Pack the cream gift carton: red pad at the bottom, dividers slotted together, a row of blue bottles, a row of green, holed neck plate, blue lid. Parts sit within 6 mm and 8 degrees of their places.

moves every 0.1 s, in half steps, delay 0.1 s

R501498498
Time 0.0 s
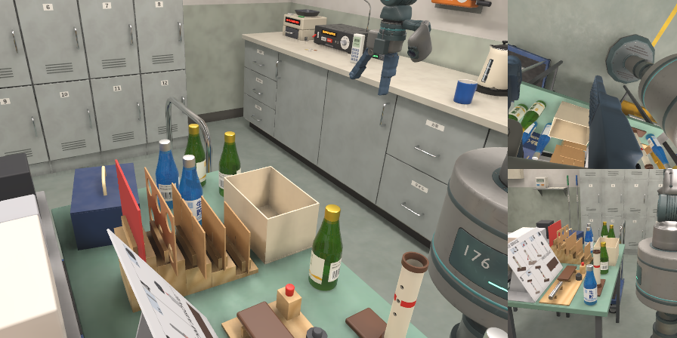C528 R587582519499600501558501418090e622458453

B505497500
B515491500
B525485500
B528484500
B520489501
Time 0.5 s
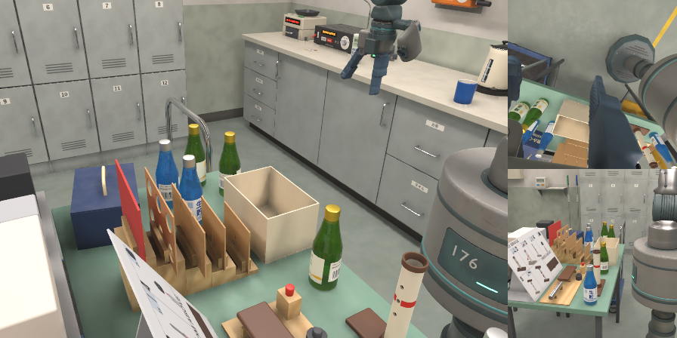C528 R579582519499600500558501418090e615458453

hold
hold
hold
hold
hold
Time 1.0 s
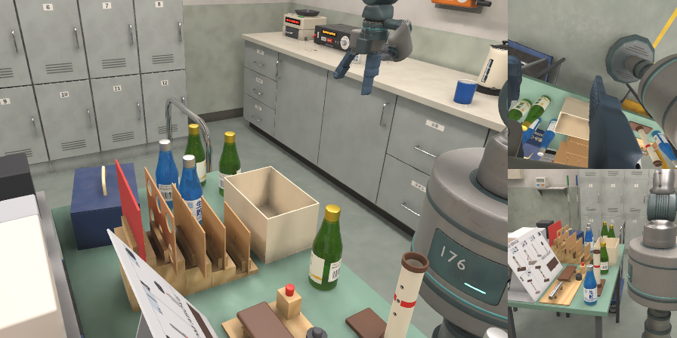C528 R575582518499600501558501418090e609458452

hold
hold
R483498485500494500460
R462498470500486500460
R438496452500478500460
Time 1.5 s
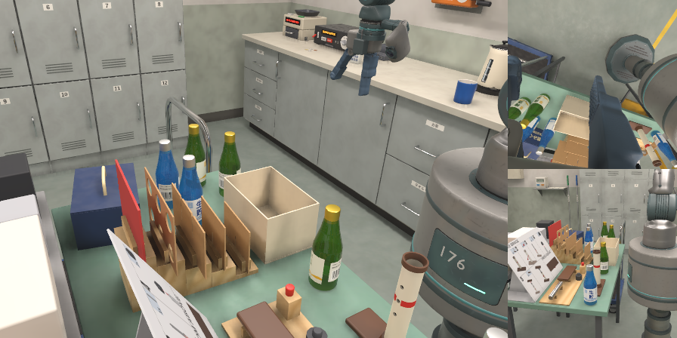C528 R572582516500600500560500420090e609458452

R425496440500472500500
R417496434500468500460
R412496434499466502470
R412496434499466502500
R412496434499466502500
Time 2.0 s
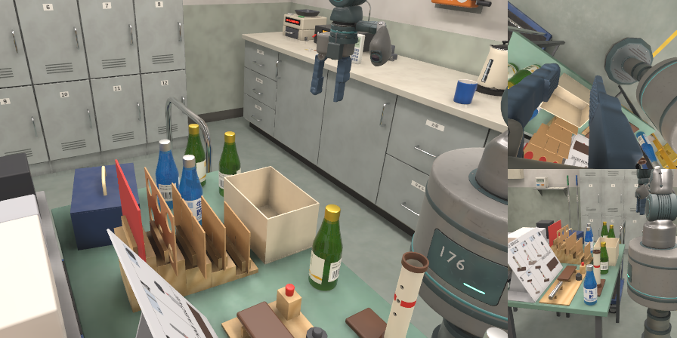C528 R551581500500600501580500440040e602457446

R411496432499466502500
R411496432499468502500
R412496434499468502500
R414496432499468502500
R412496434498468503500
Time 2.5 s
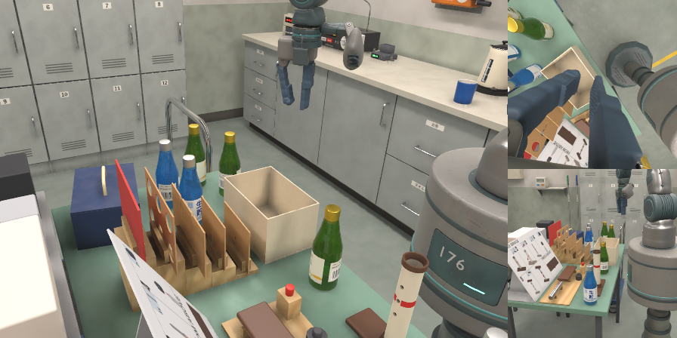C528 R526581482501600501594500467020e592459441

R412496434498470503500
R412496434499470502500
R411496435499472502500
R412496434499472502500
R412496434499472502500
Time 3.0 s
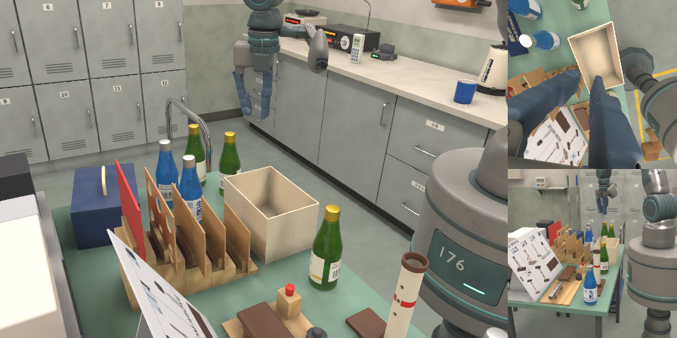C528 R502581464500600500600500494020e579464436

R412494434499474502500
R412494434499476502500
R412494434499476502500
R412496434499476502500
R414496435500478503500
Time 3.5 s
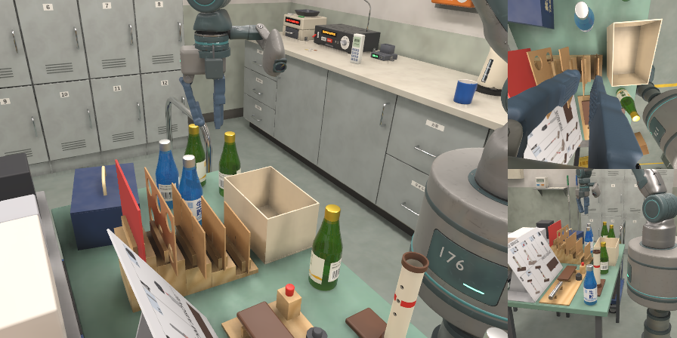C528 R478580446501600500598499518020e564473430

R414494435500478503500
R412494434499478502500
R414496435499480502500
R419496438499482502500
R427494444498486503500
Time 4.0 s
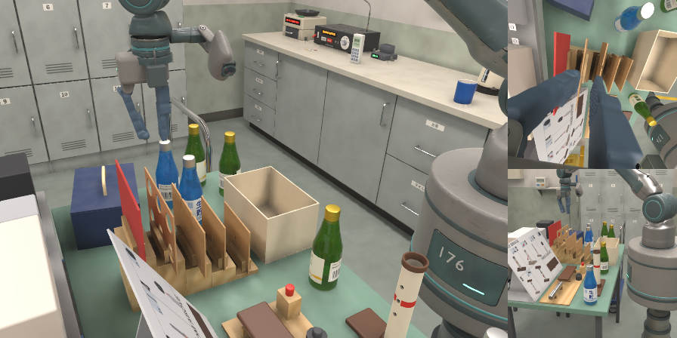C528 R454579428501600500593499537020e547489423

R445496457499490504500
R464496471500492503500
R485496487
hold
hold
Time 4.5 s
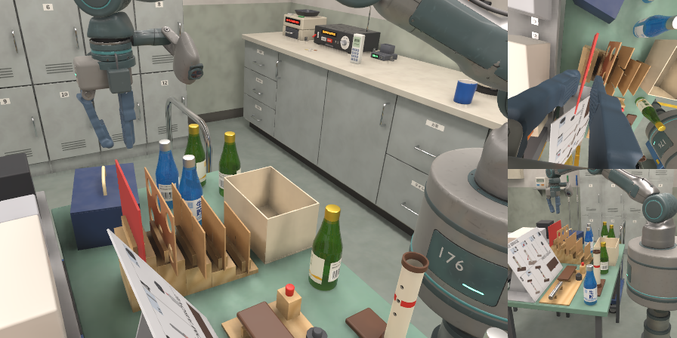C528 R442579419500600500590500544020e537503418

R503496500
hold
hold
hold
hold
R506494499
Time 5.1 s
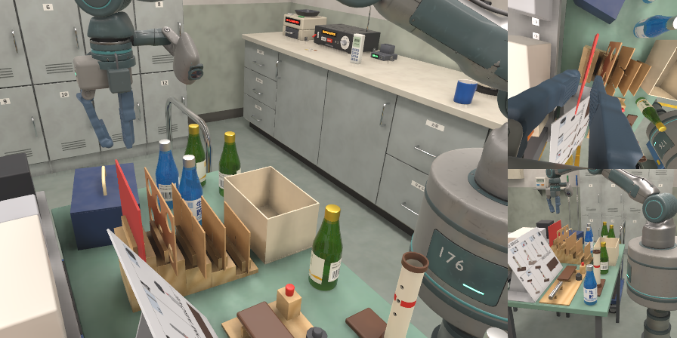C528 R442579419500600500590500544020e537503418

R507494500
R507494500
hold
hold
R504514498
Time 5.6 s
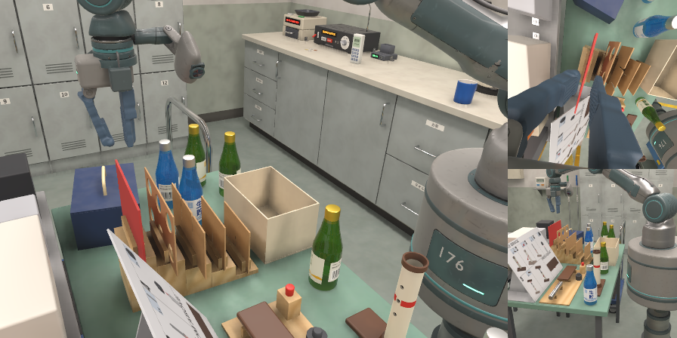C528 R443578419500600500590500544020e538502418

R502532497
R502548494
R502556494499500502500
R504558495
R502556497
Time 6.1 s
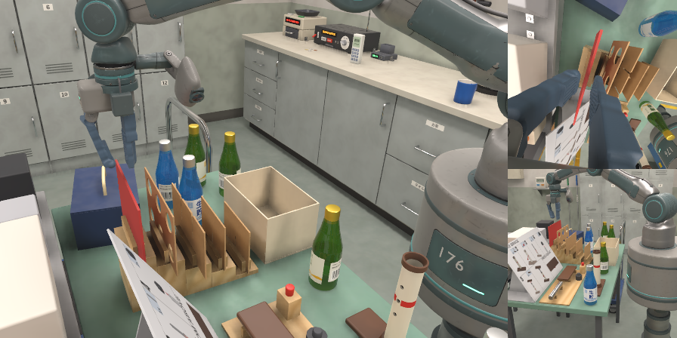C528 R442590418500600500590500544020e536505418

R501552498
R501548498
R498534496
R496522495
hold
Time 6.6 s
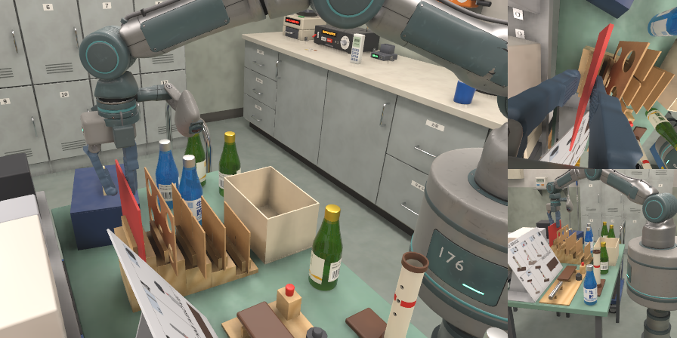C528 R441603418500600500590501544020e534511418

R503500500
R504496501
hold
R503496500500500500480
hold
hold
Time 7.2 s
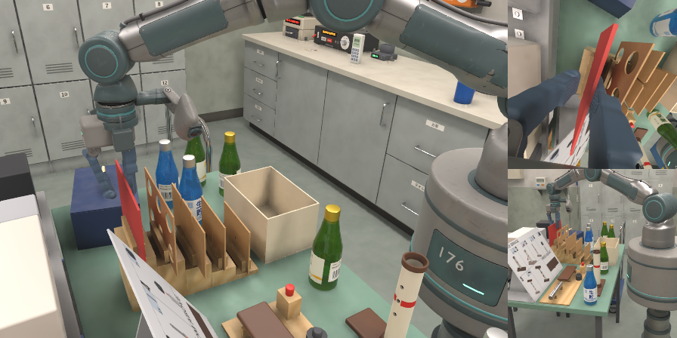C528 R441604417499600500590501544020e533512417

hold
hold
hold
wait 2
R504476501
R504452501
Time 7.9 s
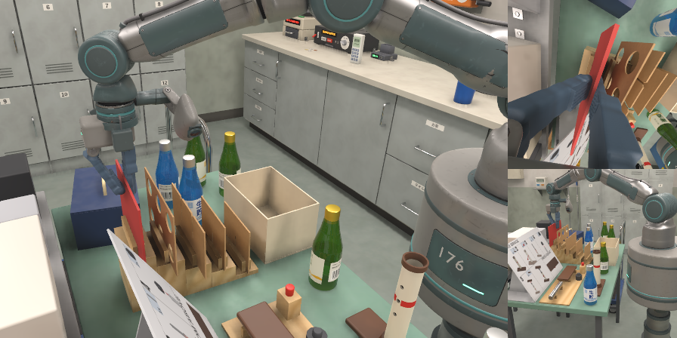C528 R441604417499600500590501544003e533512417

R504426501
R506412502500498500500
R516404512
R530406524500498500500
R549418538
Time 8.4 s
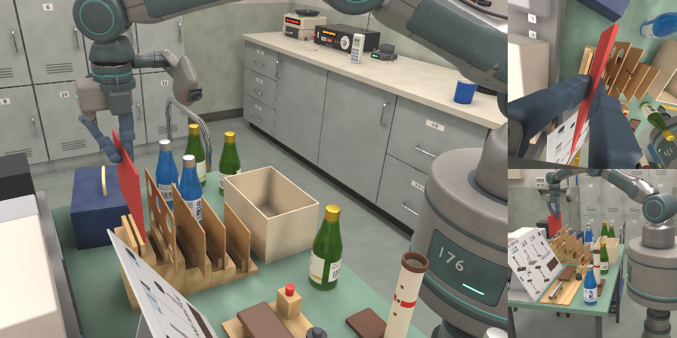C528 R442585419499600500589501545003e537504418

R566436548
R578462557
R584488561501502498500
R585512560501504498500
R585526557500504497500
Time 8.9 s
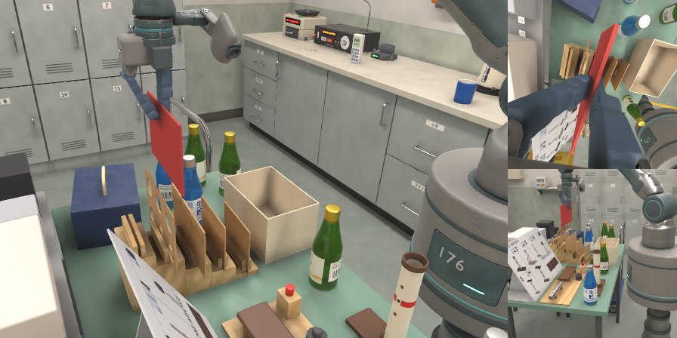C528 R459572432499600500589501545003e552483424

R583536556500504497500
R582540555501506498500
R582540555503506500500
R583538553500506500500
R583536556500508500500
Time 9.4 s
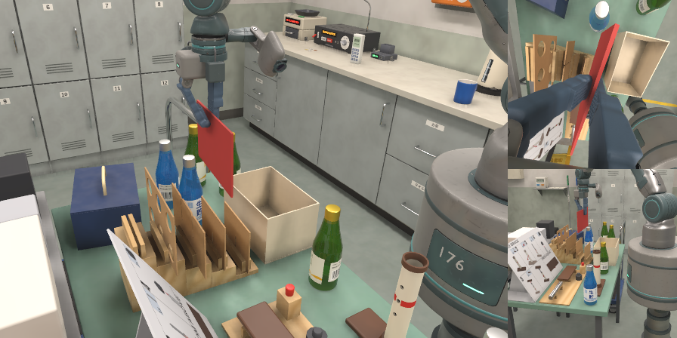C528 R480582448499600500591501541003e563473430

R583534556501510498500
R583532556501510498500
R583532556501510498500
R577528554501510498500
R569526545501510498500
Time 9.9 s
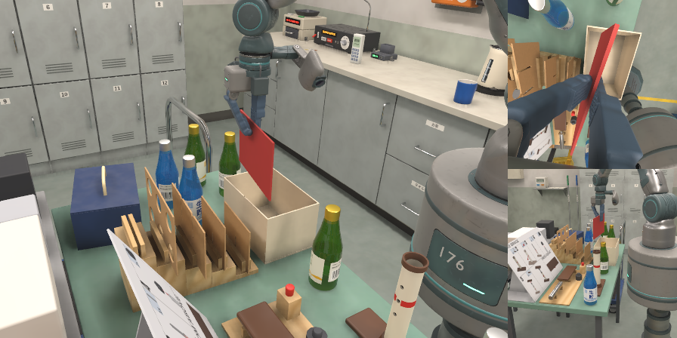C528 R502593463499600500594501533003e572468437

R552520533501510498500
R535512523
R519504511500502500500
hold
hold
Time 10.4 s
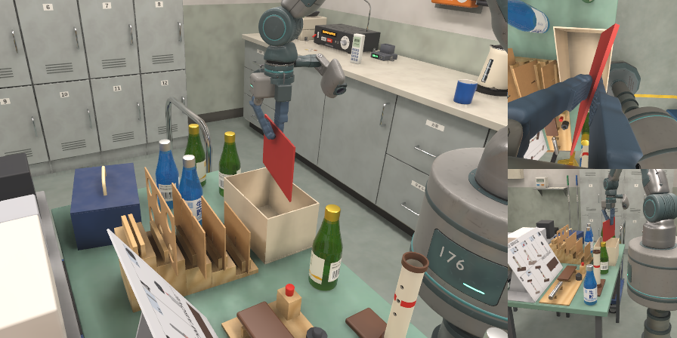C528 R514598472500600500596500526003e576467442

hold
hold
hold
R503498500
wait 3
R503510500500502500500
R502522501
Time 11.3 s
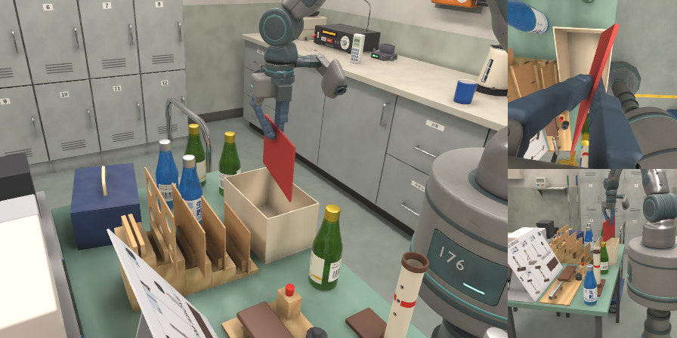C528 R514598472500600500596500526003e576467442

R503530502502500501500
R506532505502496501500
R508534503501488498500
R506536502502480494500
R504538501504474491500
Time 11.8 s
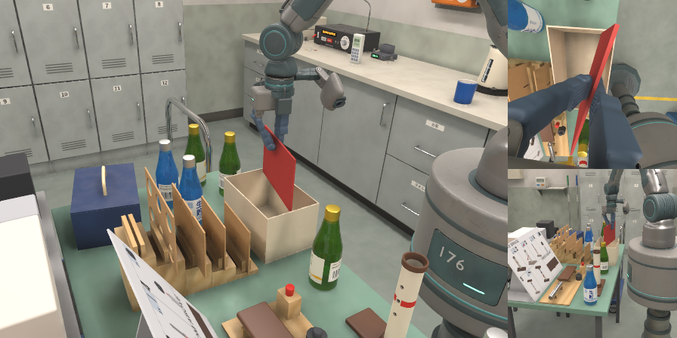C528 R514606473500600500596500529003e571471444

R506544502505472489500
R511558505507478488500
R514572508507486488500
R517574507507494488500
R517566507508498489500
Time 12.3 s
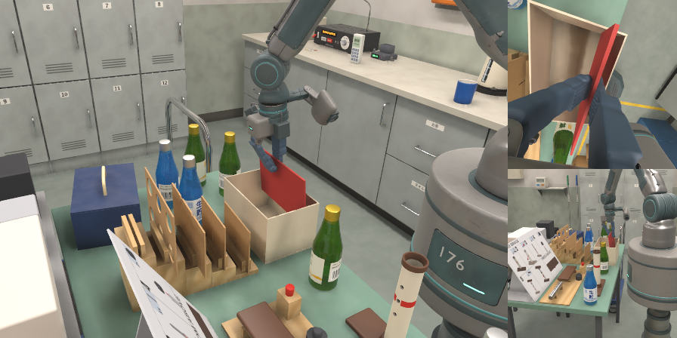C528 R516622474511599506587488548003e560481447

R514548505506500492500
R510530503504500495500
R506514502
hold
R503496500
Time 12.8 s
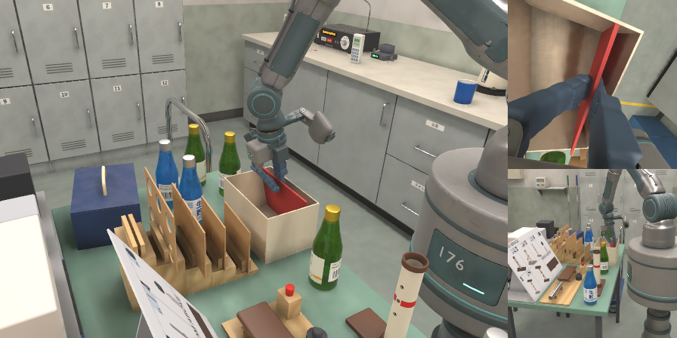C528 R518634475518598510585480548003e553490449

hold
hold
hold
R503498500500500500539
hold
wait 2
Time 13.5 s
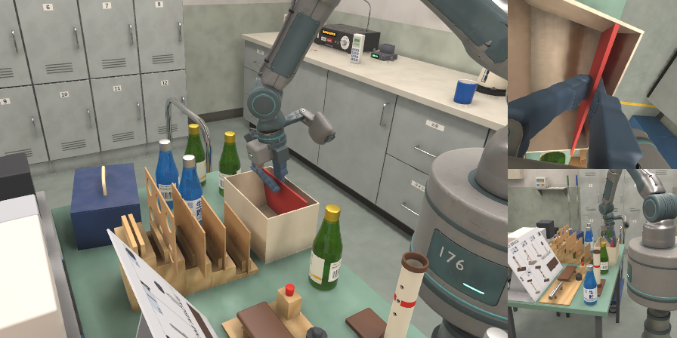C528 R518634475518598510585480548004e553490449

hold
hold
hold
hold
R490506493498500506500
R478516486493500512500
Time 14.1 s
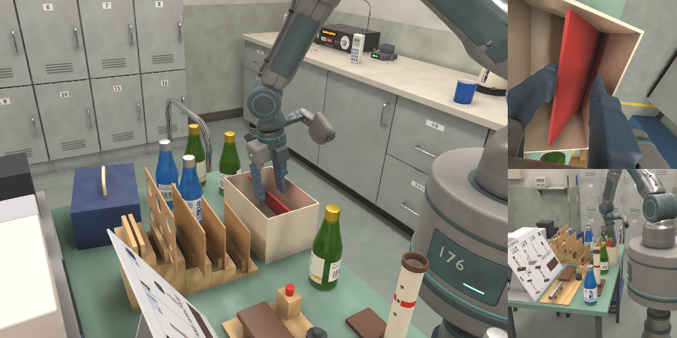C528 R518634475517598510585480548045e553490449

R473522483491500516500
R470524483491500516500
R470524483491500516500
R470518483491500516500
R481498489493500512500
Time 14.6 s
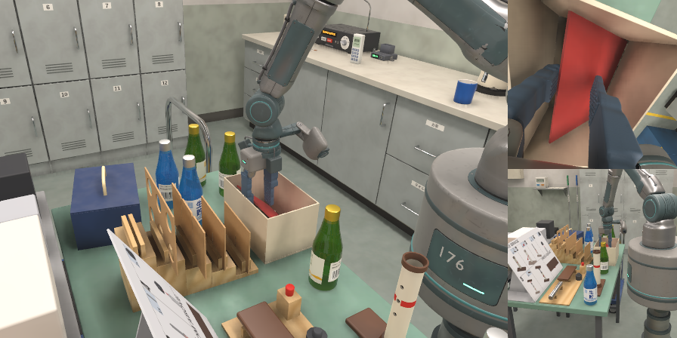C528 R510641470504600502587495549045e551493450

R493478492
R500462497
R501452498
R503438500
R503428500
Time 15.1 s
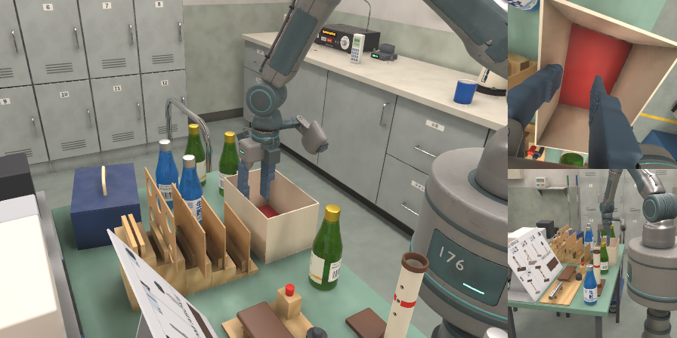C528 R508633469500600500587500549045e554489449

R503436500
R502454501
R502476501
R503490500
hold
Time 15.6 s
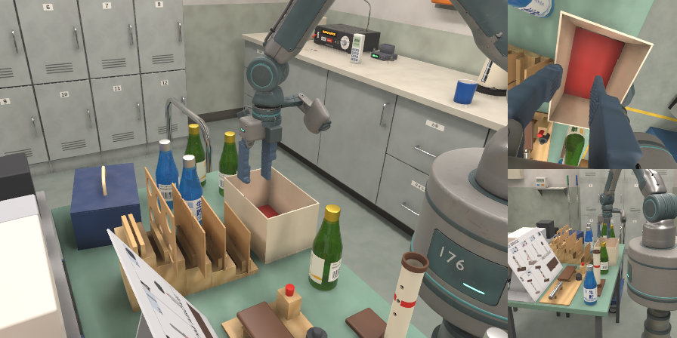C528 R508621469500600500587500549045e560480446

hold
R498496496502508501475
R493494490502516501500
R490492483499526502500
R487492481499532502500
R485492479500534500500
